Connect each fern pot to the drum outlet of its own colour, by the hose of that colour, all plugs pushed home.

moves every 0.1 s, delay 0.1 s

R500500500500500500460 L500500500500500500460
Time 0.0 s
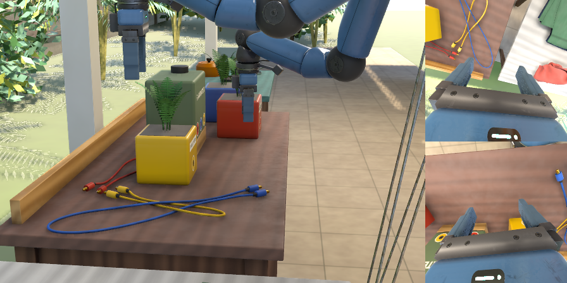C515 R524599678500600500499500400094e583551625 L460548554500600500499500400094e531515527

R496498490499499501460 L499506498500503502460
R490495474499498504460 L496516494500506506460
R485493460498497506460 L494526490501509509500
R481491452497496506460 L493532488502512511460
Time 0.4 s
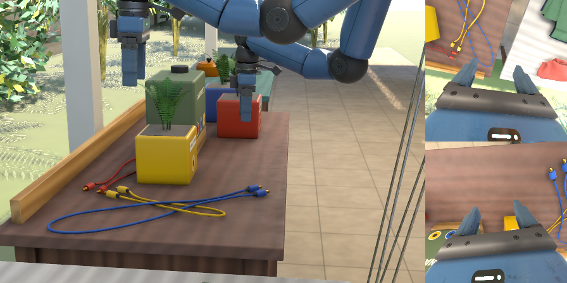C515 R521598671496600499501499400067e584552623 L459553553494600500493500400073e533518526

R478490448497496507470 L493535488502513512464
R478490447497496507500 L492535489502513513500
R477489448497496507500 L492534490503513513500
R475489450496497506500 L493534491504514512500
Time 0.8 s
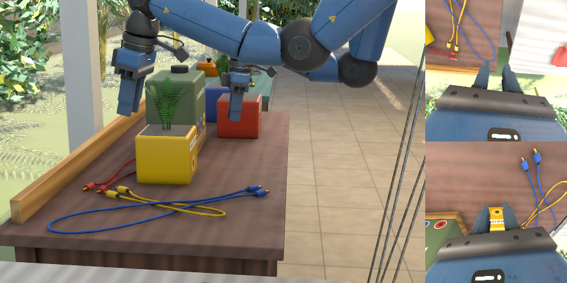C515 R512594648487599494508495400030e588554616 L455568547477597506474500404030e542529520

R474489451496497505500 L493534491504514511500
R472488451496497503500 L492534491505513511500
R470487453496498502500 L493534491506513511500
R468486455496499501500 L493534490506513511500
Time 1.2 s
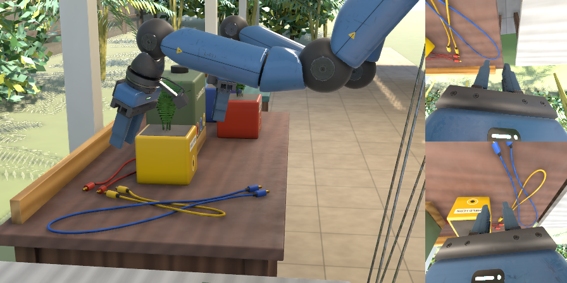C515 R500588627481598489513491401030e586554613 L452583544463591519454500411030e550538514

R465486457495498500500 L494533491507512511500
R461485461493497501500 L494531492507512510500
R457485466490496502500 L496525494506510507500
R453485470488494502500 L497517496504507505500
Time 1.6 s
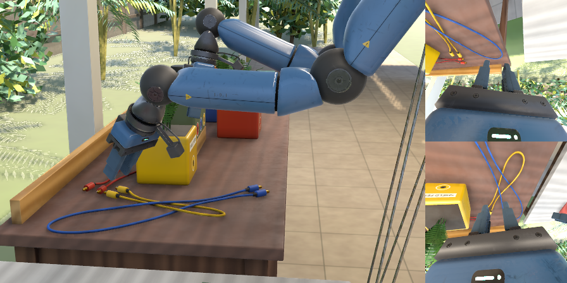C515 R485582608481596480516483403030e574550611 L449598539455582535438500421030e555542508

R450484475486493502500 L498510498502504503500
R449484479485493503500 L499504499
R450485481485494503500
R452486483486494502500
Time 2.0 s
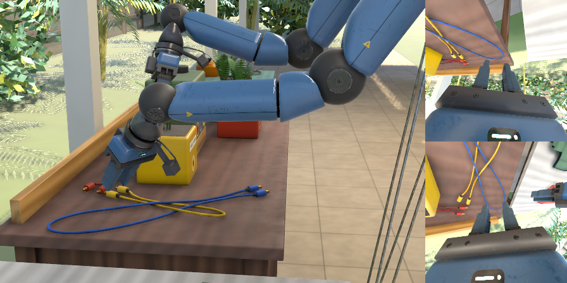C515 R463576597482589459526464411030e554541613 L449601539454579540434500424030e554541506

R460487486488495501500
R471490491492497501500
R483494496495499501500
R493497499
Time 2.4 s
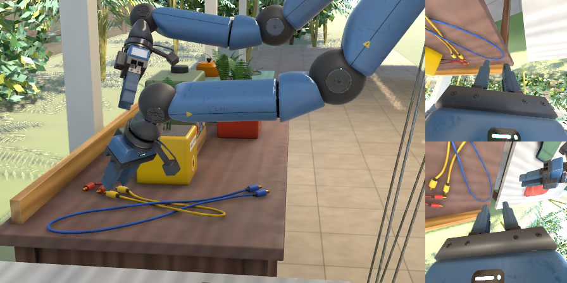C515 R447571591484582444532451419030e537527615 L449601539454580540435500424030e554541506

hold
R501499501
hold
B500498501
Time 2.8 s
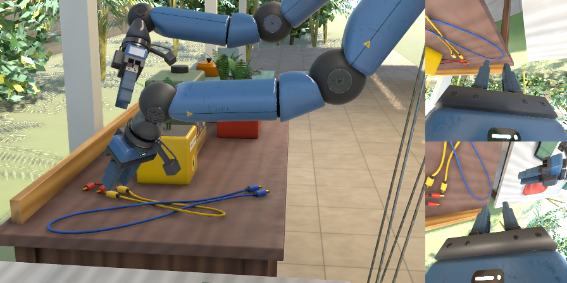C515 R447571591484581443532450420030e536525615 L449601539454580540435500424030e554541506

B501492502
B502484505
B503475507
B503467509
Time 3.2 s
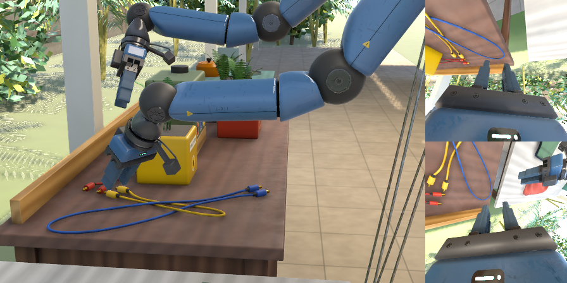C515 R446571592484581444533451420030e535526618 L448601540454579539435500424030e554541509

B504460511
B504455513
B505450514
B506445516
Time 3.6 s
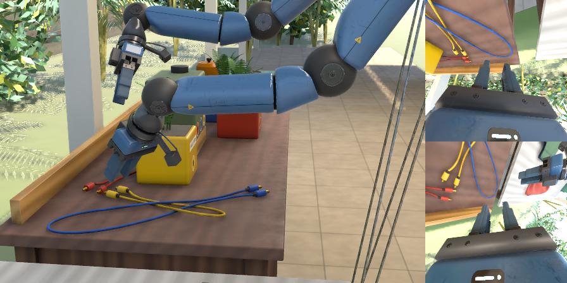C515 R443571606486581443536450421030e531526632 L447601554452580537438500421030e554541523

B507441517
B507439518
B507437518
B507436519
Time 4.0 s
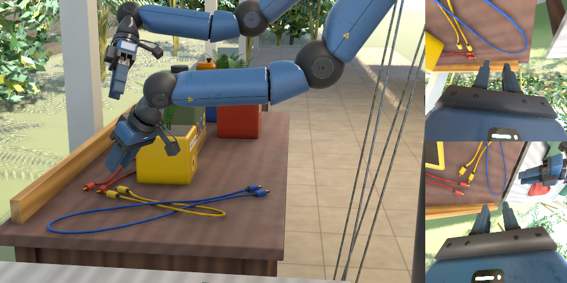C515 R437571622489581442540450423030e524526652 L444601570450579535442500418030e553541545

B507436518
B506438518
B506440517
B506444517
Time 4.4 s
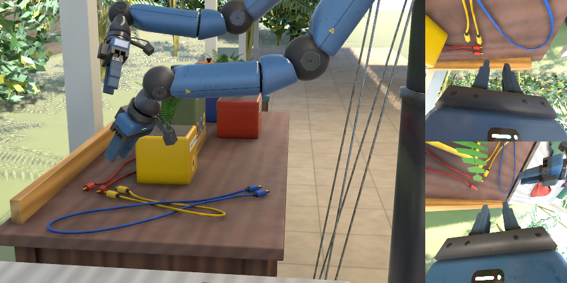C515 R431571640493581442544450425030e516526675 L441601589449580532447500415030e550541570

B506448515
B505453514
B504459512
B503466510
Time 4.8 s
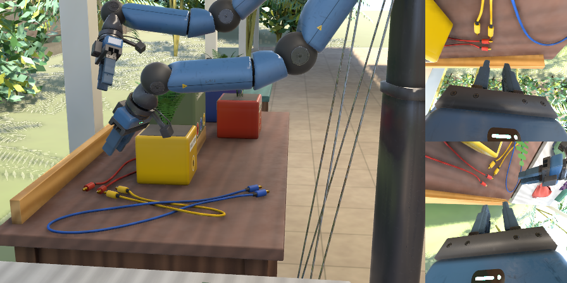C515 R424571654495581441547450428030e508526693 L437601603447580529451500413030e547541589

B503473507
B502481505
B501489503
hold
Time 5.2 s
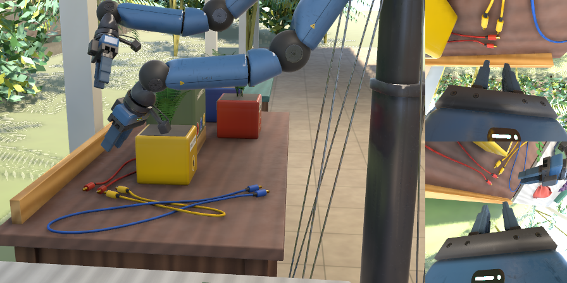C515 R421571661497581441549450429030e503526703 L434601610447580528453500412030e545541600

hold
hold
hold
hold
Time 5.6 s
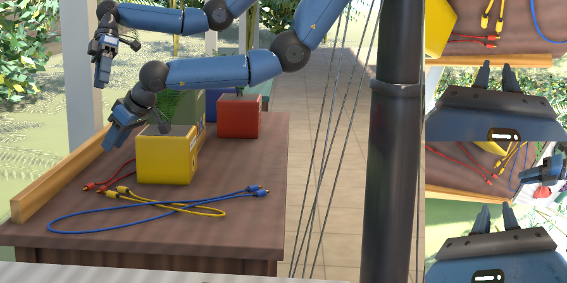C515 R421571660497581441549450428030e503526703 L435601609446579529453500412030e545541601

hold
R500501501 L500501501
R500505500e500506500 L500505500e500506500
R501513499e500514500 L500513499e500514500
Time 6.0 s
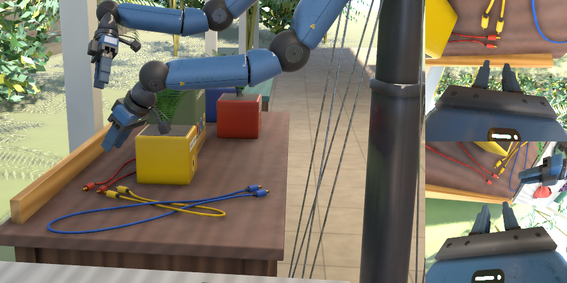C515 R421572660497581441549450429030e503526703 L434602610447580528453500412030e545541601

R501520499e500520500 L501521499e500520500
R500525499e500521500 L500525500e499520500
R499524500e500520500 L500524500e499520500
R499521501e500520500 L499520501e500520500
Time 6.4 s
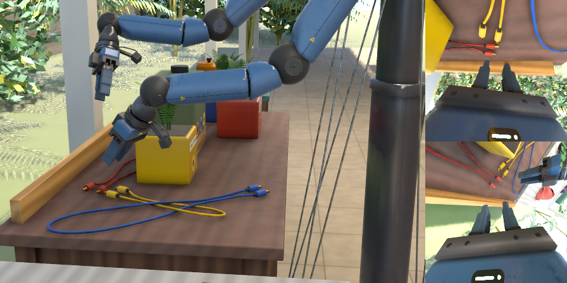C515 R421581660497581441549450428030e503533703 L435612609447580529453500412030e544549601

R500520501e500521500 L500519500e500521500
R501520500e500521500 L501520500e500521500
R501517500e500520500 L501518500e501521500
R501511500e500519500 L500512500e501519500
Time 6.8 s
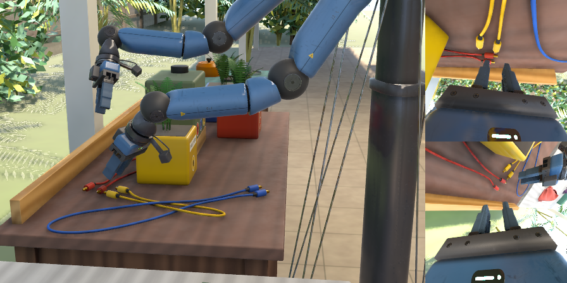C515 R421590660497581441549450428030e503542703 L435621610447580528453500412030e544558601

R500504500
hold
L501499500
hold
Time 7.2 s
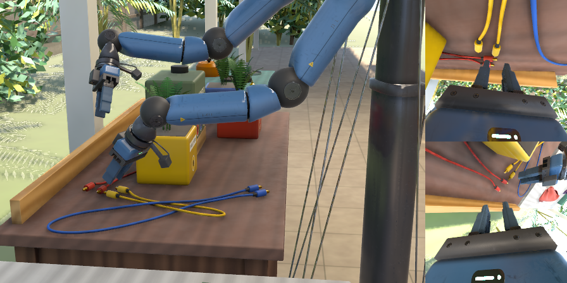C515 R421592660497581441549450428030e503547703 L434623610447580528453500412030e545563601

hold
R509511502503500496500
R519522504507501492500
R525529506509502488500
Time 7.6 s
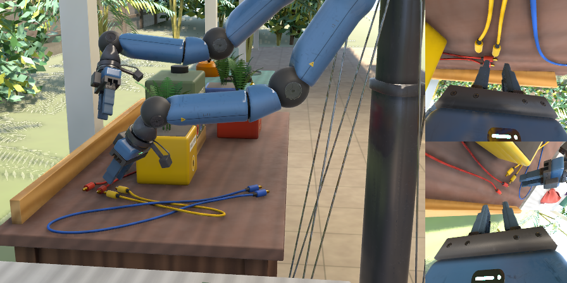C515 R424595661500583444547451427030e503547703 L435623610447580528453500412030e545563601

R528530507509501487500
R527532503508501488500
R524532498506501490500
R517526494503501494500
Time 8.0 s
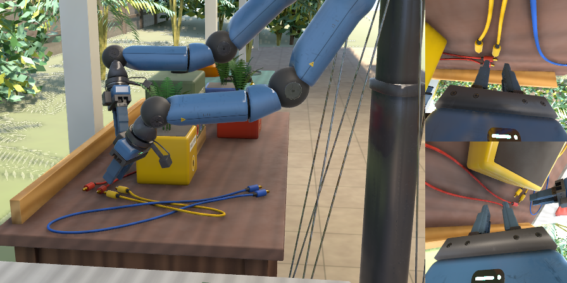C515 R435609663514588455536453420030e505549701 L435623610447580528453500412030e545563601

R511519494502501497500
R505509497
R501502499
hold
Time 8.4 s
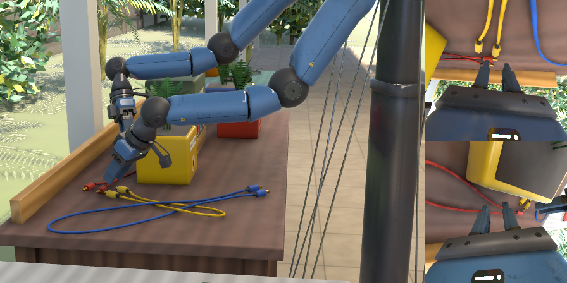C515 R439616661518588457533453418030e507550700 L435623610447580528453500412030e545563601

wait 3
R501499499
hold
hold
R500499500
hold
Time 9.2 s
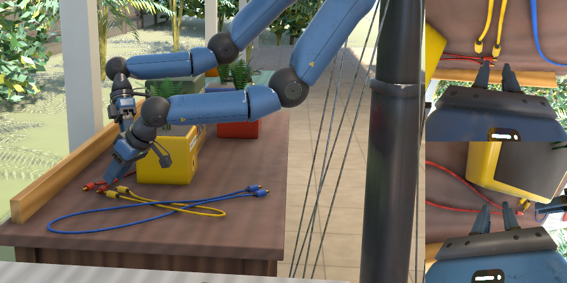C515 R439616660517588457534453418030e507550700 L435623610447580528453500412030e545563601

hold
L500512503
L499523505
L499525503
L500522500
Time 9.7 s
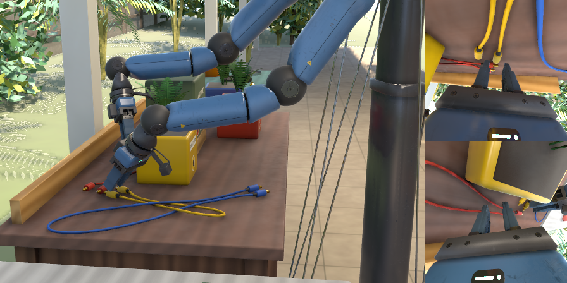C515 R439616660517588457534453418030e507550700 L434629611447580529453500412030e543562601

L501513500
hold
hold
L501500500500500500470
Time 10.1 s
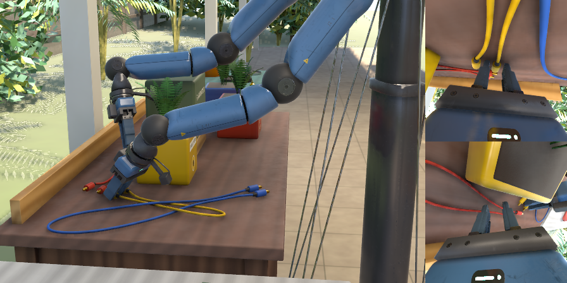C515 R439616660517588457534453418030e507550700 L434634611446579529453500412030e541560601

hold
hold
hold
hold
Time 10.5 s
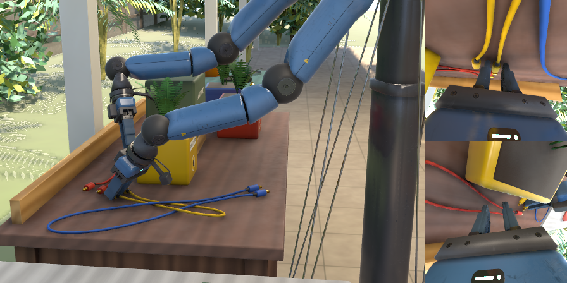C515 R439616660517588457534453418030e507550700 L434634611446579529453500412019e541560601

hold
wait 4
L500499499
hold
hold
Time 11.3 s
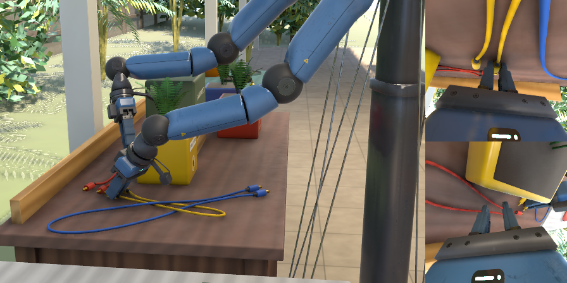C515 R439616660517588457534453418030e507550700 L434634611446580529453500412016e541560601

hold
L503484500500498500500
L507468500499496499500
L515458500499495499500
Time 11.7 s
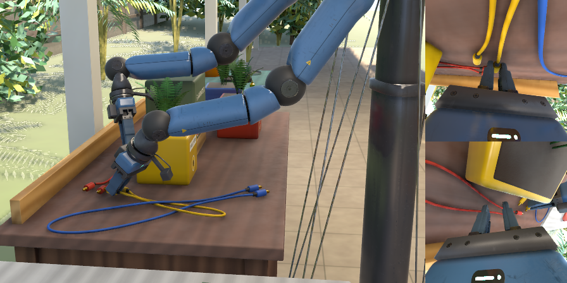C515 R439616660518588457534453418030e507550700 L435629610446580527455500411016e543562601

L524455500499493499500
L531456501499493498500
L535460502500493498500
L541469504500494498500
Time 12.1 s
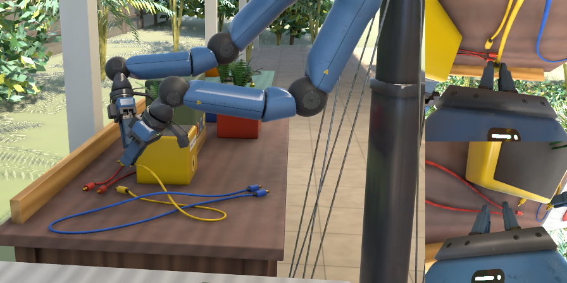C515 R439616660517588457534453418030e507550700 L446610611445581520464499407016e556569603

L547479507499495498500
L550489510499495499500
L552496513499496499500
L552502516499497499500
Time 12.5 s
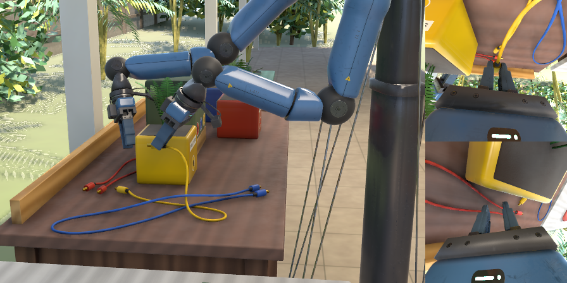C515 R439616660518588457534453418030e507550700 L467602614445582515472499404016e573574605

L550505519500498499500
L547509523500497500500
L542513526500496500500
L531519531501494500500
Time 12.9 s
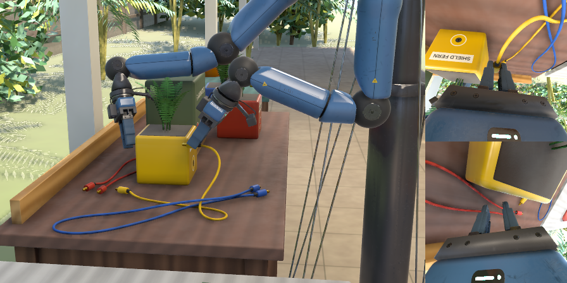C515 R439616660517588457534453418030e507550700 L488605623445583511477498403016e595576605

L520522534502493500500
L510518529502494501500
L503512520501496501500
L500507510
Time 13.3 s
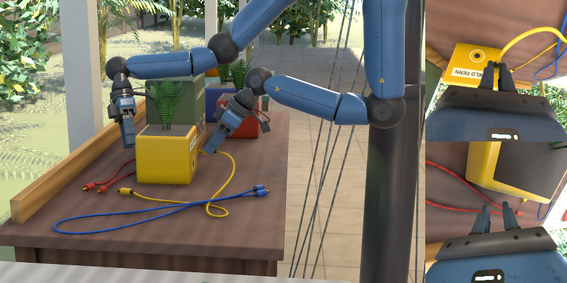C515 R439616660517588457534453418030e507550700 L496613636443582508486499401016e602576602

hold
hold
L501499500500499500500
L500499500
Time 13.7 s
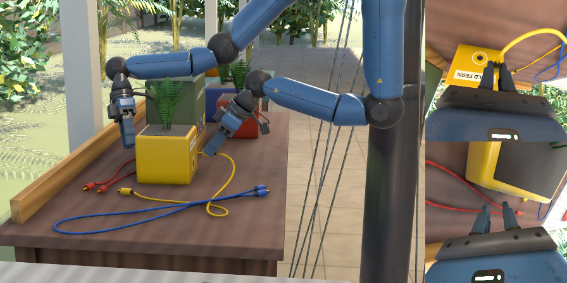C515 R439616660517588457534453418030e507550700 L495614638443582507486500401016e602576602

R500500500
hold
hold
hold
hold
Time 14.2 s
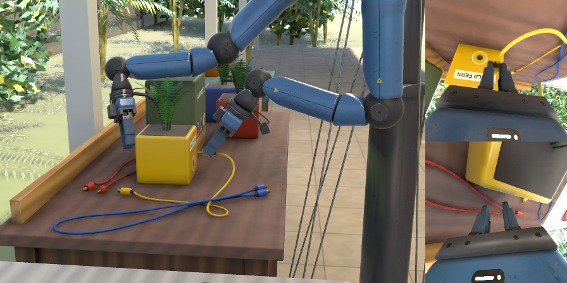C515 R439616660517588457534453418030e507550700 L495614638443582507487500401016e601576602

hold
R501499499 L501510511
R503500498 L502520521500500499500
R504500498500499500500 L501523525
R504500498 L498522525501500500500
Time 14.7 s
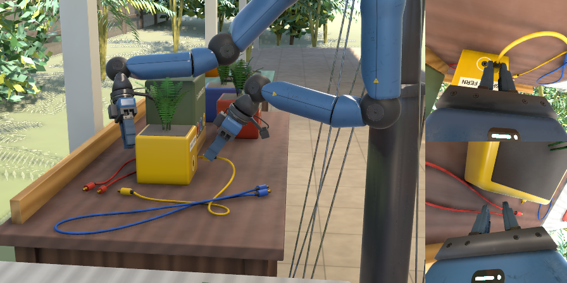C515 R440616660517588457534453418030e507551700 L496619644443582507487499401016e600576602

R504500498 L495515517
R505500498 L492506509
R506499498 L490501503
R506500499 L490500501
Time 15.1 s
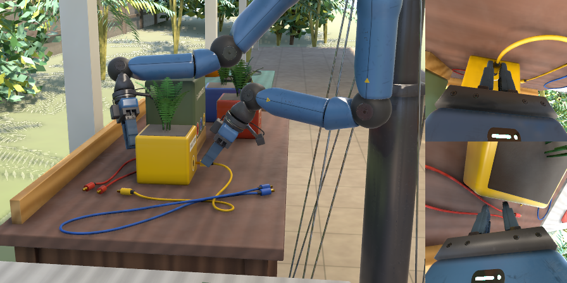C515 R442616659518588457534453418030e509552699 L493625650443582508487500401016e595576604

R507501499500500499500 L491499501
R507502499500499498500 L491498502500500501500
R508503499 L488497503
R509504499 L487497503501500503500
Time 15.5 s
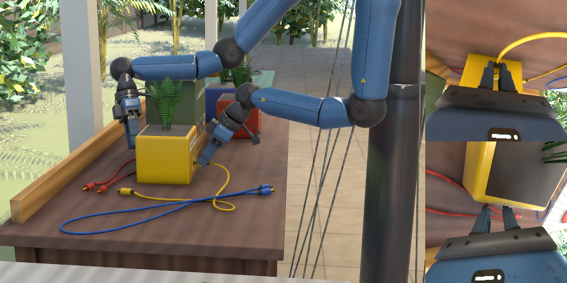C515 R443616659518588457534453418029e511554699 L490625650444583507487500401016e592576606

R509504499500498497500 L488497503
R509504499500498497500
hold
hold
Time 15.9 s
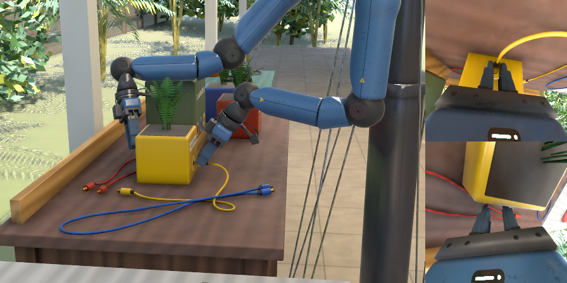C515 R443616659517589457533454418029e511554699 L489625650444583507487500401016e591576606

R510506498500498497500 L489497503494500505500
R511507498 L488496503487499506500
L487496504487500506500
R511508498501498496500 L486495504491501506500
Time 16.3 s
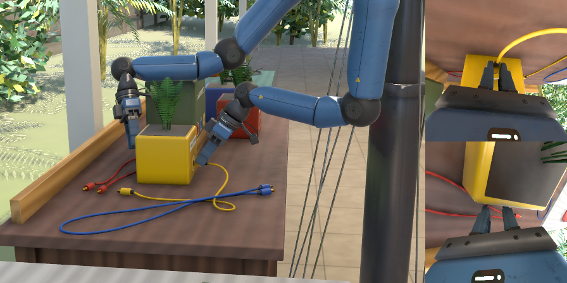C515 R443616659516589457533454418029e511554699 L489625650443582496489487402016e589576608

L485495504503501504500
R512508498 L485495504514501503500
L485495503518501503500
L486495503516501503500
